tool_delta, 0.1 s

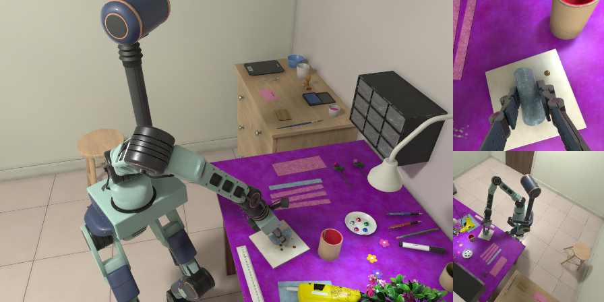R 154 983 796, 42 88 21, 44 0 -90, 32. Camera 1776, -2 61 79, 100 3 0

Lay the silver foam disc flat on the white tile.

R495499504500500500499
